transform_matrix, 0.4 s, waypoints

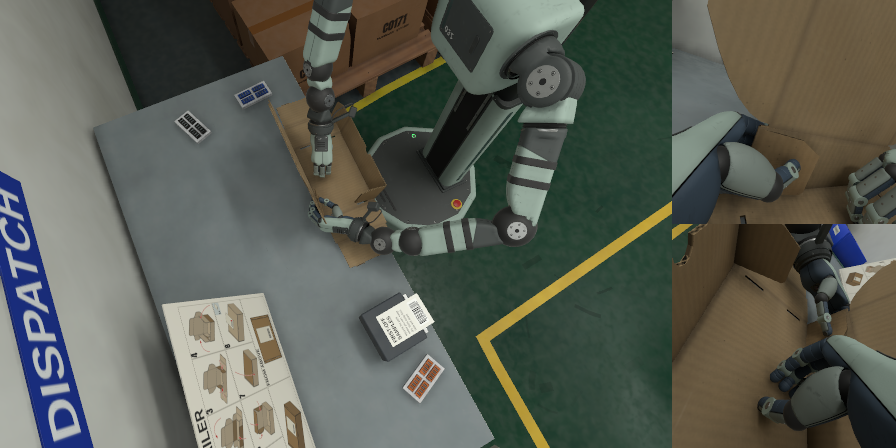R 480 29 15, 0 0 -100, 44 90 0, 17, tips 13 25 104, 18 54 105, 4 55 105, -10 55 102. L 542 124 42, -4 -97 -26, -100 4 -1, 3, tips 14 -39 100, 17 -55 104, 3 -54 103, -11 -56 102. Base. Camera 691 459 977, -16 -26 -95, -89 45 3
right matrix: -0.899 0.437 0.003 0.480 0.437 0.899 0.001 0.029 -0.002 0.003 -1.000 0.015; gripper: 0.017; thumb: 0.013 0.025 0.104; index: 0.018 0.054 0.105; middle: 0.004 0.055 0.105; ring: -0.010 0.055 0.102
left matrix: -0.020 -0.999 -0.041 0.542 -0.255 0.045 -0.966 0.124 0.967 -0.008 -0.256 0.042; gripper: 0.003; thumb: 0.014 -0.039 0.100; index: 0.017 -0.055 0.104; middle: 0.003 -0.054 0.103; ring: -0.011 -0.056 0.102
base: 0.000 0.000 0.000

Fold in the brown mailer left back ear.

right matrix: -0.899 0.439 -0.002 0.479 0.439 0.899 -0.010 0.027 -0.002 -0.010 -1.000 0.003; gripper: 0.026; thumb: 0.010 0.021 0.105; index: 0.019 0.064 0.107; middle: 0.004 0.055 0.106
left matrix: -0.019 -0.999 -0.042 0.543 -0.255 0.046 -0.966 0.124 0.967 -0.008 -0.256 0.041; gripper: 0.000; thumb: 0.016 -0.059 0.089; index: 0.017 -0.033 0.096; middle: 0.004 -0.044 0.100; ring: -0.011 -0.051 0.102
